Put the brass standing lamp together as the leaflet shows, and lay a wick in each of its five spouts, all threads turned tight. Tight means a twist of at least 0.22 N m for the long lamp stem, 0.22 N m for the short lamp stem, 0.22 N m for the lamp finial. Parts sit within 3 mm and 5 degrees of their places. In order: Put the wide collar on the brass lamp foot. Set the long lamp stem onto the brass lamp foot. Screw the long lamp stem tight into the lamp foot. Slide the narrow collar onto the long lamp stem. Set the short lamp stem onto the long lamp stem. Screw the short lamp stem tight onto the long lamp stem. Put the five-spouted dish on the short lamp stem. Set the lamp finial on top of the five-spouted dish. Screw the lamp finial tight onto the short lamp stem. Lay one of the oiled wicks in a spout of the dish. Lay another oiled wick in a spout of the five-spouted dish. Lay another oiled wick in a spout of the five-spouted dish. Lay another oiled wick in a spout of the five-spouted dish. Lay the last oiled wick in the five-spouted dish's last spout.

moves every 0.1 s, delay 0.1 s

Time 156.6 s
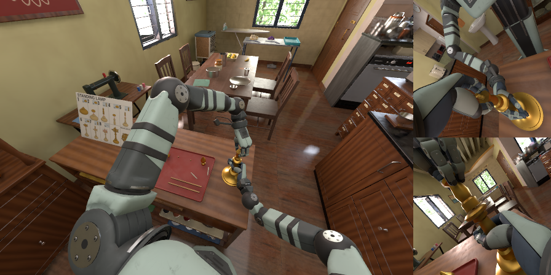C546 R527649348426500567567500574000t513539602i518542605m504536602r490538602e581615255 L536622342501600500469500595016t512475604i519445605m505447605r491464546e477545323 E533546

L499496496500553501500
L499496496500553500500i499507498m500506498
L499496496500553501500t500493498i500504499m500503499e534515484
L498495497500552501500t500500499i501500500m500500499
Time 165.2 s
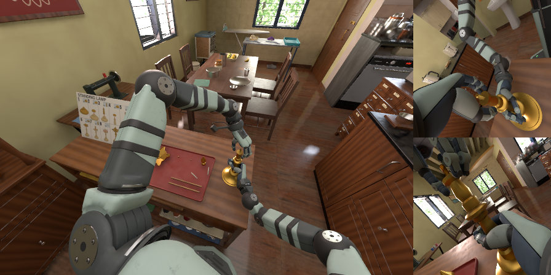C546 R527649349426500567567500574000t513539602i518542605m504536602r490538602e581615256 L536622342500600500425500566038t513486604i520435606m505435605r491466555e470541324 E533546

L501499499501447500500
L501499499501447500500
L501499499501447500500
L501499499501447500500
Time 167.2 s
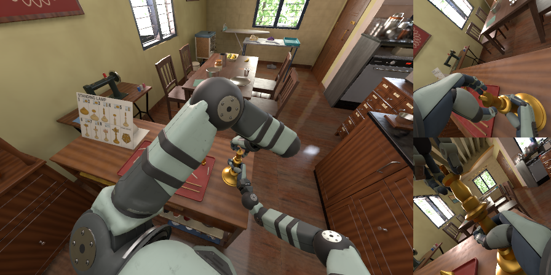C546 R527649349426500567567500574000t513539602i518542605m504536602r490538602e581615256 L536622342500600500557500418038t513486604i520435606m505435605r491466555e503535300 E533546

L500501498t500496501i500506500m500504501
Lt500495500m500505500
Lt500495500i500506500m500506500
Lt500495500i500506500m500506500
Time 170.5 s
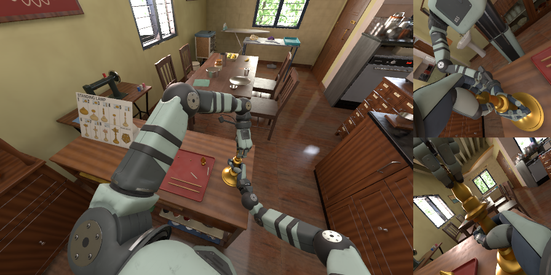C546 R527649348426500567567500574000t513539602i518542605m504536602r490538602e581615256 L536623341501600500496500600016t512477604i521448605m505449605r491463547e483547323 E533546

L499497497500553501500t503487497i498507498m500504498e537517485
L498496497500553501500t501495499i499502499m500501499
L498496497500548501500t499500500i500499500m500499500
L499497498501531501500t499500500
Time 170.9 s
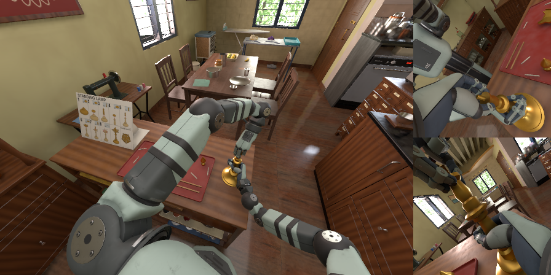C546 R526649348426500567567500574000t513539602i518542605m504536602r490538602e581615256 L536623341500600499567500574018t513479605i520447605m505450605r491463547e498554317 E533546

Rt508512495 L499497498501508500500m500498501
L499498498501480500500t499499499i500499500m500498500
L499499498500458500500t499501499i500497500m500497500
L498500499500449500500t500504499i500492499m500491499r500501502
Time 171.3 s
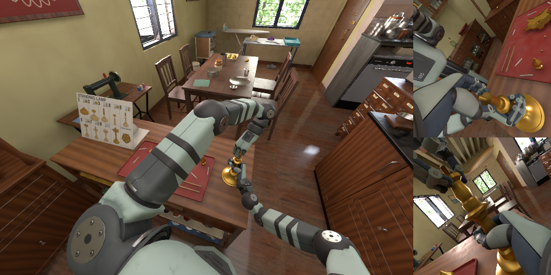C546 R527649349426500567567500574000t513539602i518542605m504536602r490538602e581615256 L536623341500600500557500582024t512482604i521445606m505445606r491463547e498554317 E533546

L498500499500447500500t500508500i500489500m500487499r500502505
L499500498501447500500t501506500i500492500m500491500r500502506
L500499498501447499500t501502500m500497500r500501505
L500499498501447499500t501498500i499500500r500501503
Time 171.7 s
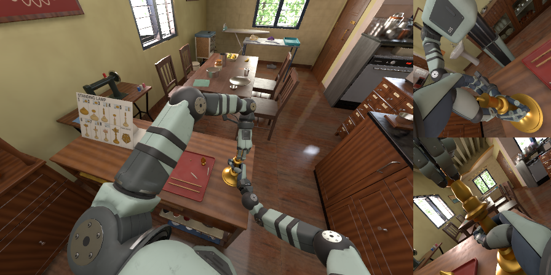C546 R527649349426500567567500574000t513539602i518542605m504536602r490538602e581615256 L536623341500600500483500599041t512488604i521435605m505434605r491466553e483547323 E533546

L499499499500448499500t500498500r500500502
L500499499500448500500e458486503
L500499499500447500500
L500499498501447500500
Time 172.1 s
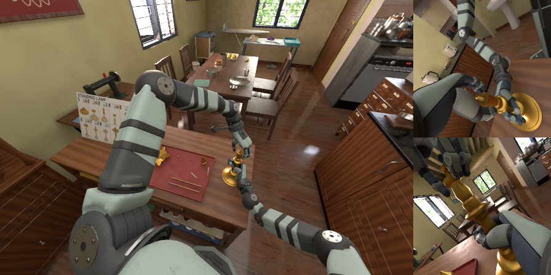C546 R527649349426500567567500574000t513539602i518542605m504536602r490538602e581615256 L536622341499600500419500558038t513486604i520436605m505435605r491466555e465539324 E533546

L500500499501448500500
L501499499501448500500
L501499499501447500500
L501499499502447500500
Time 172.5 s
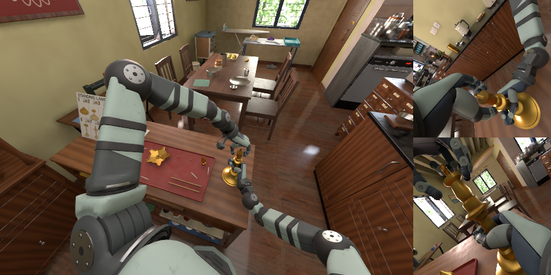C546 R527649349426500567567500574000t513539602i518542605m504536602r490538602e582615256 L536623341499600499401499485038t512486604i520436605m505435605r491466555e457533320 E533546

L501499499502447500500
L501498499501447499500e537485483
L501498500501447499500
L501498500501447500500
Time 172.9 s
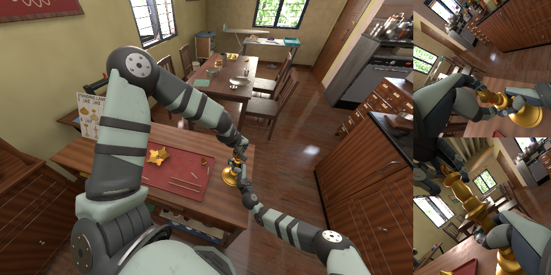C546 R527649349426500567567500574000t513539602i518542605m504536602r490538602e581615256 L536623342500600499439499421038t512486604i520436605m505435605r491466555e470526313 E533546

L502498499501447500500
L502498499501447500500
L501499499501446500500
L500499499501446500500e547525488
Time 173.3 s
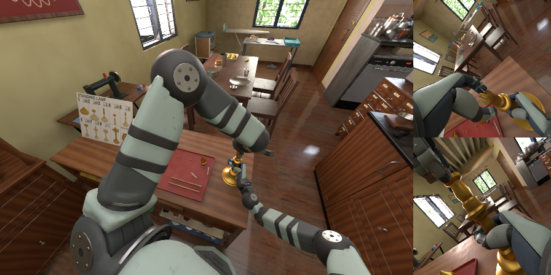C546 R527649349426500567567500574000t513539602i518542605m504536602r490538602e581615256 L536622342500600500512500401038t512486604i520436605m505435605r491466555e492528303 E533546

L500499498501450500500
L500500498500468500500e527518491
Rt508513494 L500500498
hold
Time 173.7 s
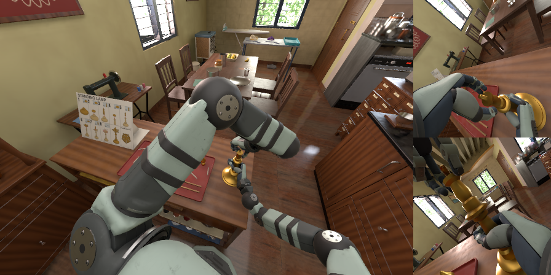C546 R527649349426500567567500574000t513539602i518542605m504536602r490538602e580615256 L536623342500600500557500418038t512486604i520436605m505435605r491466555e503535300 E533546

hold
L500500499
L502500499t500499500i500502500m500501500
Lt500495500i500505500m500505500
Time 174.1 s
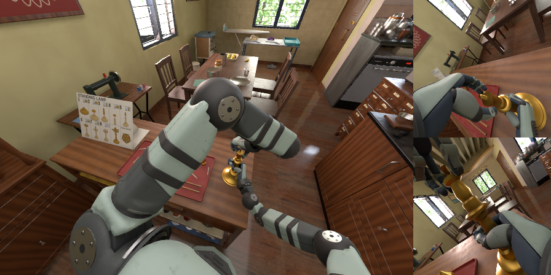C546 R527649349426500567567500574000t513539602i518542605m504536602r490538602e581615256 L536623342500600500556500417038t512486604i520436605m505435605r491466555e503535300 E533546

hold
Lt500496500i500505500m500505500
Lt500496500i500505500m500505500
L499499499i500505500m500505500
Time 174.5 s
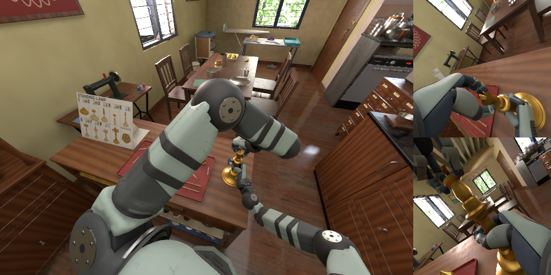C546 R527649349426500567567500574000t513539602i518542605m504536602r490538602e581615256 L537623342500600500556500417027t513481604i520442605m505442605r491466555e504535300 E533546

Lt500496500i500505500m500505500
Lt500501500i500501500m500505500
Lt500499500i500502500m501500500
Lt501487497i499507498m500505498r500500499
Lt502475492i499512496m500509495r500500498
Lt503472490i498514495m499512494
L499499499500503500500t503472490i498515495m499512495r500500498
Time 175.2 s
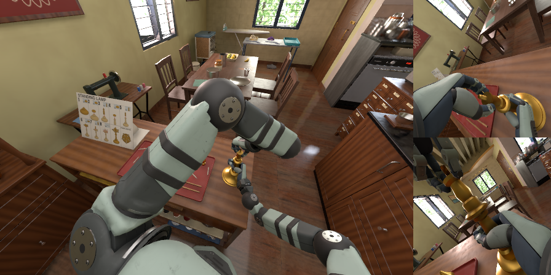C546 R527649349426500567567500574000t513539602i518542605m504536602r490538602e581615256 L537623342500600500556500417021t513479604i520445605m505446605r491466554e504535300 E533546

L499499499500520500500r500500498
L498499500500539500500t503472489m500512495r500500498
L498500499500550500500r500500498
L498500499500551500500t503470488i497516494m500513495r500500498
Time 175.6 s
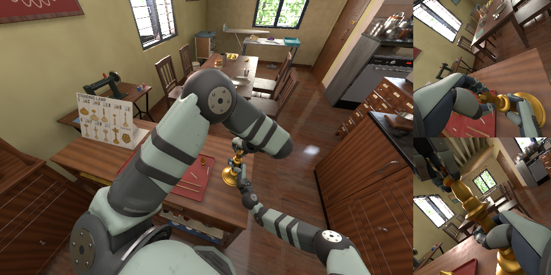C546 R527649349426500567567500574000t513539602i518542605m504536602r490538602e581615256 L537623342500600500522500402020t513478604i520445606m504447605r491466551e494528302 E533546

L498500499499551500500m500513494r500499498
L498500499499551500500i498517493r500499498
L499499499500551500500
L499498499500551499500t501475490i498517494r500499498e447511527
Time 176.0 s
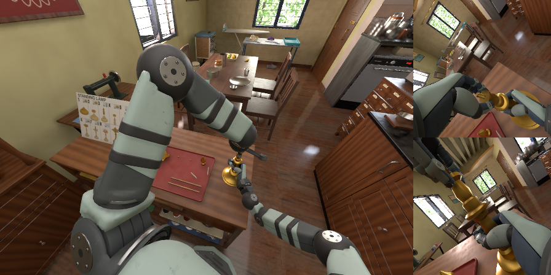C546 R527649349426500567567500574000t513539602i518542605m504536602r490538602e581615256 L536623341499600499458499409015t514475604i520446605m504449604r491465549e479525308 E533546

L500498498499551499500
L500498498499552500500
L500498497500553500500
L500499497500552500500
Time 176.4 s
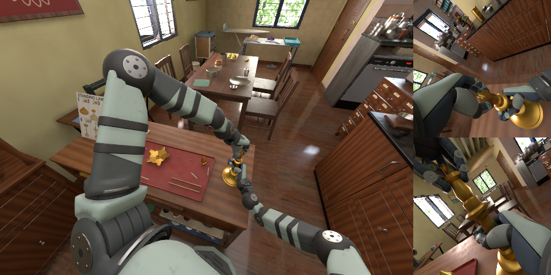C546 R527649348426500567567500574000t513539602i518542605m504536602r490538602e581615256 L537623341499600500405499470014t512474604i521446605m504448604r491464547e459531318 E533546

L500499497499552500500
L499498497499551500500
L499498497499544500500
L499499496499537501500
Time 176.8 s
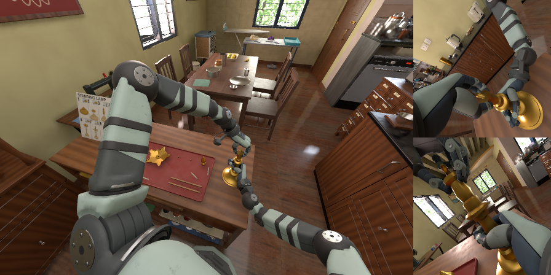C546 R527649348426500567567500574000t513539602i518542605m504536602r490538602e581615255 L537623341501600501409500542014t512474604i521446605m504448604r491464547e464537322 E533546

L499499496499533501500
L499499496500532501500
L499499497500532501500
Rt502515492i498488494 L498499497499530501500
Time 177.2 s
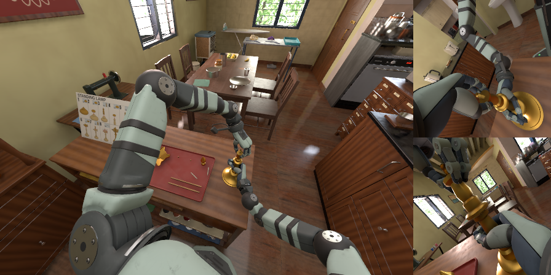C546 R527649348426500567567500574000t513539602i518542605m504536602r490538602e581615256 L537623341501600501439500579014t512474604i521447605m504449604r491464547e473542323 E533546

L498499497499519501500
L498499498500508501500t503475489i497517493m501510496
Rt503514493
Ri499486494
